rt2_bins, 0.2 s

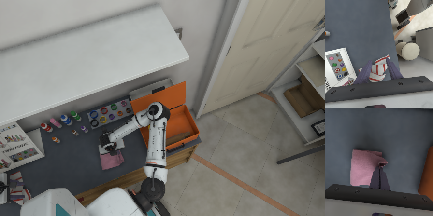R 369 -208 20, 0 0 -100, -40 -92 0, 3. L 493 271 132, 0 0 -100, -92 40 0, 53. Base. Camera -14 -242 1281, 31 -26 -91, -65 -76 -1

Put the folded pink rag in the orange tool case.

0 128 128 130 128 128 128 255 128 128 128 128 128 128 149 128 128 128
